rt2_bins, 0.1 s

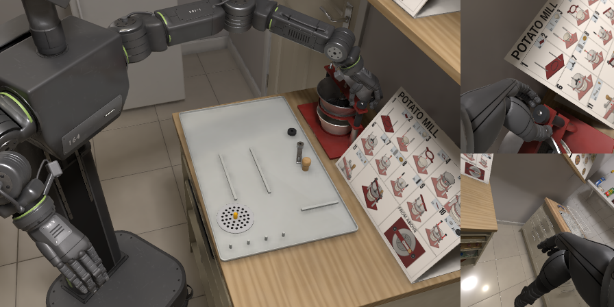R 401 -299 318, 0 0 -100, 100 0 0, 81, tips 13 -10 103, 18 89 104, 3 90 105, -11 90 102, -24 88 86. L 603 565 183, -1 0 -100, -92 -39 1, 42, tips 13 -12 104, 18 -66 105, 3 -67 105, -11 -67 102, -23 -69 91. Base. Camera 848 -521 1012, -38 60 -70, 84 54 0

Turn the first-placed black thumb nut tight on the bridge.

0 128 128 128 128 128 128 0 128 128 128 128 128 128 128 128 128 128 128 128 128 128 128 128 128 128 128 128 99 121 128 128 128 128 128 128 128 128 128 128 128 128 128 128 128 128 128 128
